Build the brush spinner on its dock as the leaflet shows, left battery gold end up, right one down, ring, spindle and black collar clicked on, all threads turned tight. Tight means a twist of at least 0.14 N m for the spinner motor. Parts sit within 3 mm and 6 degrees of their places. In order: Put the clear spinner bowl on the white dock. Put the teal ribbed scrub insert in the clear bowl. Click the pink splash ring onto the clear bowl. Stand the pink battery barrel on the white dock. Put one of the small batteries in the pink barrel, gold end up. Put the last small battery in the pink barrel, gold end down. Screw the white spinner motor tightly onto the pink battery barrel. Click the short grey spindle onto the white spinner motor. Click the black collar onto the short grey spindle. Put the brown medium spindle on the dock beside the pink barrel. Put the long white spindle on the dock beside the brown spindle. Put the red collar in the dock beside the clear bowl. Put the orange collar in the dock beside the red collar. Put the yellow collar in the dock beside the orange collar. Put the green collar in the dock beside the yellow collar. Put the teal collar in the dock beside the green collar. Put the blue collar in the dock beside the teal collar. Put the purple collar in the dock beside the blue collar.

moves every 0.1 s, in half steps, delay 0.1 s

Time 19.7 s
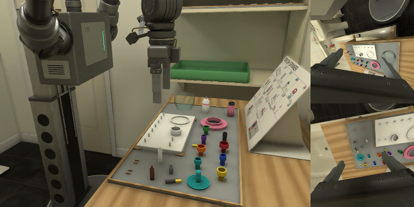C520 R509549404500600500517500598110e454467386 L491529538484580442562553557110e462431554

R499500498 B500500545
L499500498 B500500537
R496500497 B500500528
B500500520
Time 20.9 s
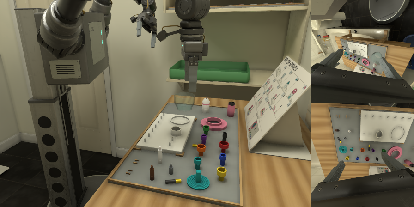C520 R525549421500600500502500600110e471467393 L488529551493580441553553566110e457431561

R503514537500476496500
R506522562499456494500
R507528581498438492500
R509532594497426490500e538496539
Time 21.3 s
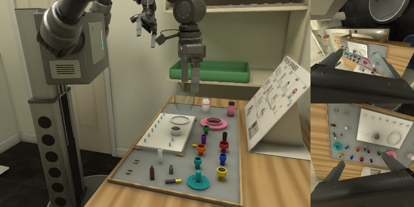C520 R526552431504600500476501597110e475468396 L488529551493580441553553566110e457431561

R510534596496420491500
R509534594495416489500e546512542
R509532589494416487500e546522538
R509530585492416488500
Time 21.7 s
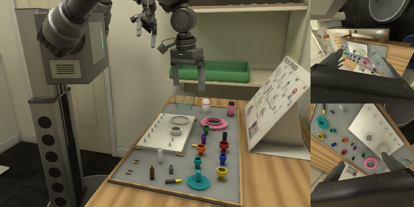C520 R528559450511599500428508569110e484469405 L488529551493580441553553566110e457431561

R509528581490418489500
R508528583487418488500
R509528581487418488500e538502562
R509528581485418487500e536500567
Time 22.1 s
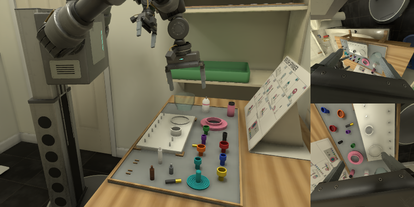C520 R529565466519598500404518519110e492470416 L488529551493580441553553566110e457431561

R509528576483420488500e534502568
R508528579482418487500e534506572
R508526579480418487500e531506576
R507528581479420488500e529508581
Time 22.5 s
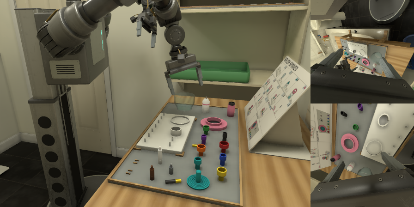C520 R531570481527596501411525463110e498471431 L488529551493580441553553566110e457431561

R509528581477422489500e526508588
R509530585476420487500e524512593
R510530587474422488500e520514598
R510532591471422487500e516518604
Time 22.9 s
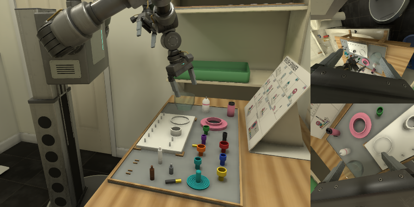C520 R533576498534594501445521419110e503473449 L488529551493580441553553566110e457431561

R509532594471424487500e509520607
R509532594474428488500e503520606
R508532588475438490500e501524596
R506530566480454492500e505534569
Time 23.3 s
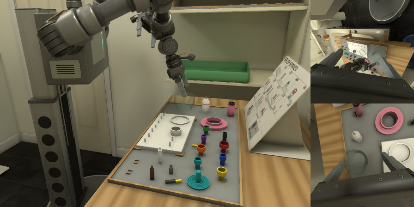C520 R534583516540592501491506401110e504478470 L488529551493580441553553566110e457431561

R503526546488470495500e510540538
R503518523496486496500e509532513
R502514508499494498500
hold
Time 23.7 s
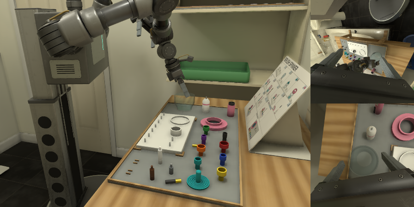C520 R535587522542591502505500400110e505484475 L488529551493580441553553566110e457432561

hold
hold
hold
hold
R500516500e508522498
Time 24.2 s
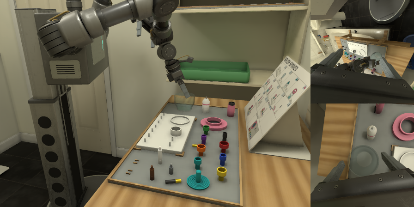C520 R535587522542591502505500400110e506484474 L488529551493580441553553566110e457431561

R498530501e515542495
R498536501e516548496
R500528500
R500520500
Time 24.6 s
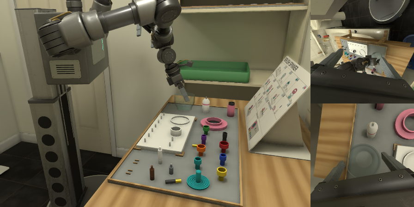C520 R535593522542591502505500400110e508491474 L488529551493580441553553566110e457431561

R498516501
R498510501
hold
hold
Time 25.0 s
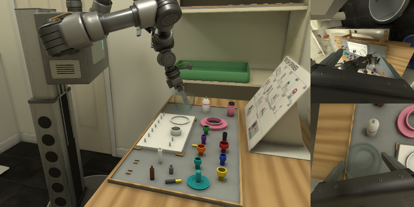C520 R535595522542591502505500400110e509493474 L488529551493580441553553566110e457431561

R500500500500500500486
R500500500
hold
hold
hold
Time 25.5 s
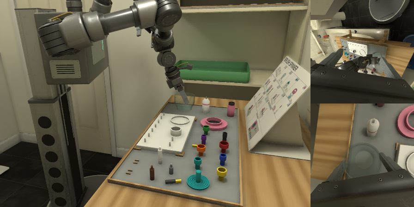C520 R535595522542591502505500400098e509493474 L488529551493580441553553566110e457431561

hold
R500488500
R498476496
R495460480
R491450460
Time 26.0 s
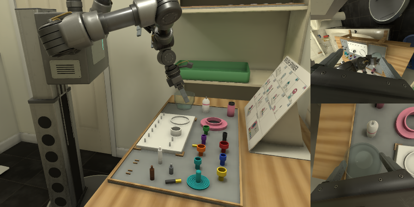C520 R534592521542591502505500400098e508490472 L488529551493580441553553566110e457431561

R484448428
R480454402e489448411
R476462385
R473472379
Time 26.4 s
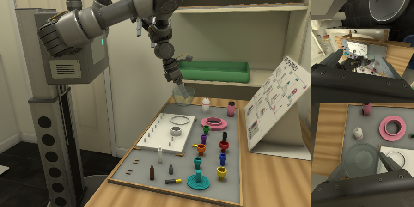C520 R531582504543590502505500400098e506481456 L488529551493580441553554566110e457431561

R472482382
R475492392
R481504413e483498421
R486512436e488506441
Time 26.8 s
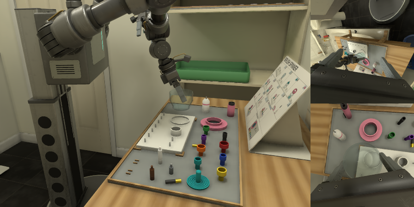C520 R526580483542591502505500400098e503478435 L488529551493580441553553566110e457431561

R492520466e498514470
R496524487
R499520498
R500514500
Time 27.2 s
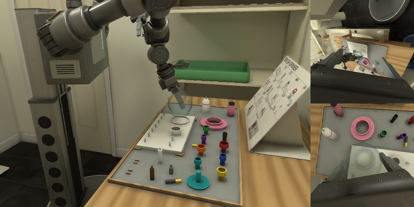C520 R525585478542591502505500400098e503482431 L488529551493580441553553566110e457431561

hold
hold
hold
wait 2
R500508500
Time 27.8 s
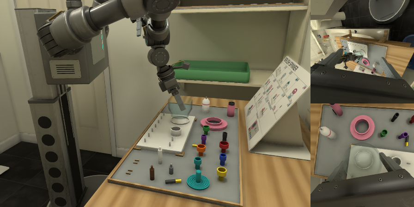C520 R525585478542591502505500400098e504482431 L488529551493580441553553566110e457431561

R501518502
R498522501
R500520500
R500516500
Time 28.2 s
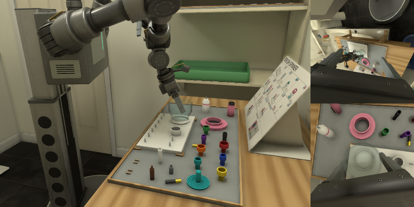C520 R525589478542591502505500400098e505486431 L488529551493580441553553566110e457431561

R498516501
R498510501
hold
hold
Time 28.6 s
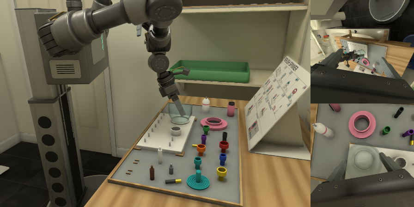C520 R525591479542591502505500400098e506488432 L488529551493580441553553566110e457431561

hold
R499500498500500500512
hold
hold
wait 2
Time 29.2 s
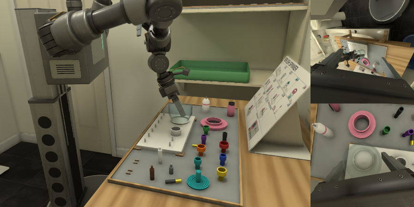C520 R525591478542591502505500400110e506488431 L488529551493580441553553566110e457431561

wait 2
R500486500
R500470500
R500442496
R498424487499500503460e465432479
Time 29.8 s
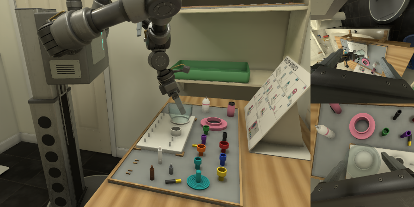C520 R525586478542591502505500400110e504483430 L488529551493580441553553566110e457431561

R500420464499500503460
R501430435500500504460
R503456398501500506460
R505482370499500507460e429526352
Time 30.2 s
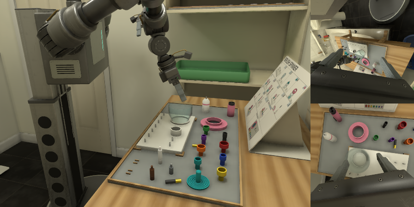C520 R526572467540592502505500400069e493474415 L488529551493580440553554566110e457431561

R504500355499500507465e421550350
R503506358499502507500e415562361
R502512360499502507500e411566379
R502518360499500507500e410560400
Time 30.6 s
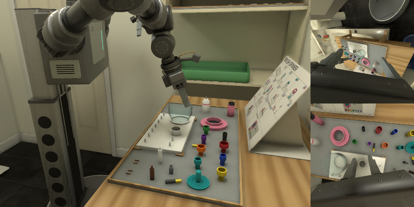C520 R526573439535594502505500400034e477485388 L488529551493580441553553566110e457431561

R503524358499500507500e411554415
R505526361499500507500e420560430
R503534362499500507500
R504538364499500507500
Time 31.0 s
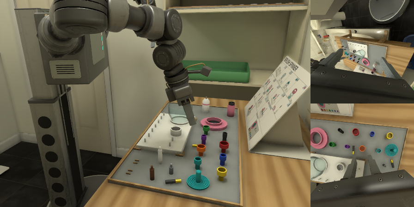C520 R527578411530595502505501400034e461497373 L488529551493580441553553566110e457431561

R503540371498500505500
R502542383498500505500
R503544407497500504500e479538486
R503546434e492530493
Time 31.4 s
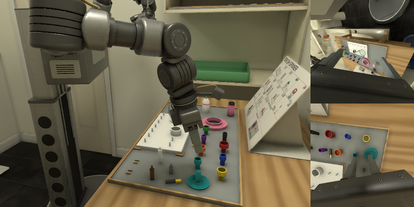C520 R528587388527596502505501400034e454504368 L488529551493580441553553566110e457431561

R501544466498500501500
R501536488
R500526500
R501514502
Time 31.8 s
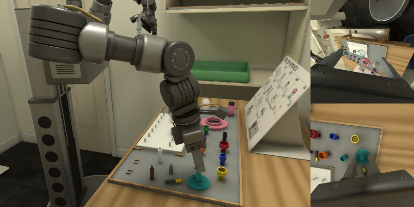C520 R528594384526597501505500400034e454508368 L488529551493580441553553566110e458431561

R501506502
hold
hold
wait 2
R500500500
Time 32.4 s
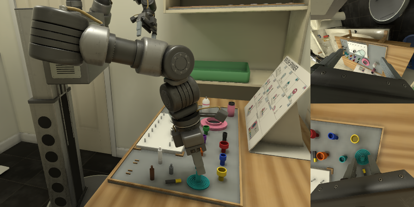C520 R528595384526596501505500400034e454508368 L488529551493580441553553566110e458431561

R500502500
R501514502
R501526502
R501528502
R500522500
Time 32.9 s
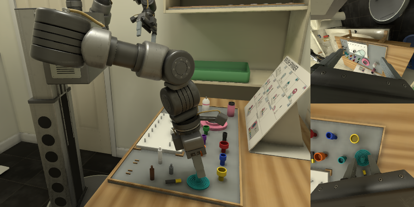C520 R528599384526597501505500400034e455509368 L488529551493580441553553566110e458431561

R501518502
R498516501
hold
R500504500
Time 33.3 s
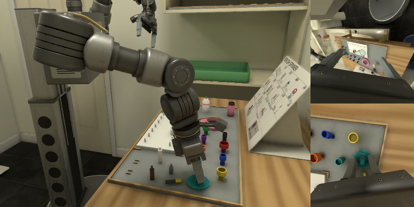C520 R528602384526597501505500400034e456511368 L488529551493580441553553566110e458431561

hold
R500500500500500500476
hold
hold
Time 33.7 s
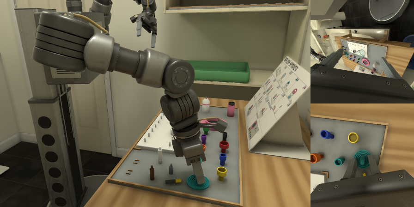C520 R528602384526597501505500400025e456511368 L488529551493580441553553566110e458431561

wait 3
R500500500500500500496
hold
hold
R498488501
R499474503
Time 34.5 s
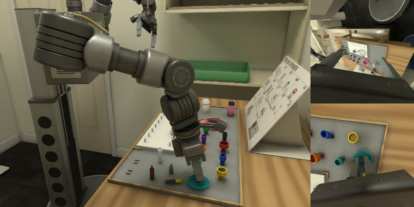C520 R528602384526597501505500400013e456511368 L488529551493580441553553566110e458431561

R500452513
R500438531
R498432559
R497434584e520464513
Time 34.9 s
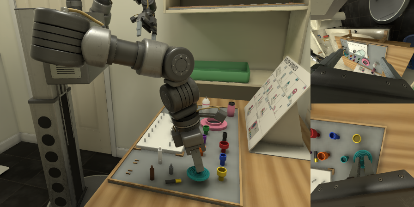C520 R528593388527596501505500400013e455507368 L488529551493580441553553566110e458431561

R497442606e535460521
R496448618e548458530
R496452627
R495456628
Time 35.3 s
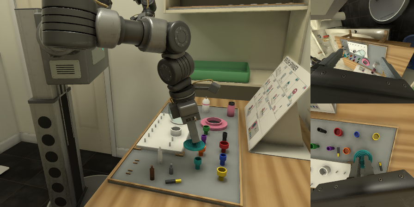C520 R527582409527596501505499400013e464499374 L488529551493580441553553566110e457431561

R495462630
R495468630e576454567
R496476631
R495482634
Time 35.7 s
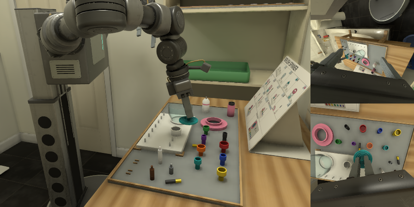C520 R526574434526596501505500400013e478490387 L488529551493580441553553566110e457432561

R494490635
R496494631
R496498627e568464614
R496500618e555456615
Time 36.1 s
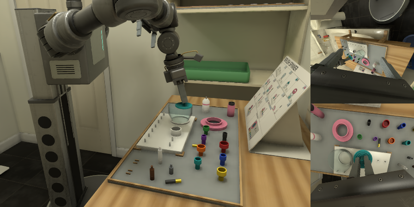C520 R525572460526596501505500400013e494485407 L488529551493580441553553566110e457431561

R495506594e540470594
R497512571
R499522538
R500524518
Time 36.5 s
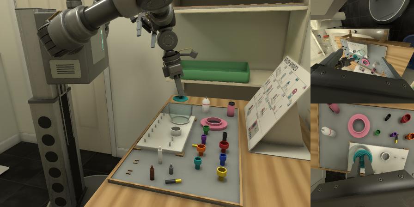C520 R524574478526597501505500400013e501482423 L488529551493580441553553566110e457431561

R499520503
R500514500
hold
hold
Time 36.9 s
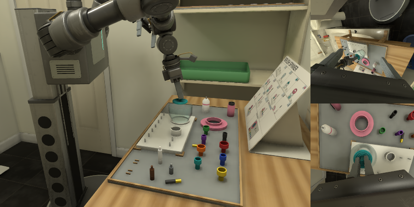C520 R525578479526597501505500400013e502484424 L488529551493580441553553566110e457431561

hold
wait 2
R500522500
R500544500
R500566500
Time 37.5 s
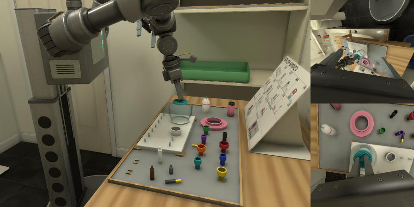C520 R524580479526597501505500400013e503487424 L487529551493580441553553566110e457431561

R500568500
R500564500
R498552501e511534508
R498536501e507524505
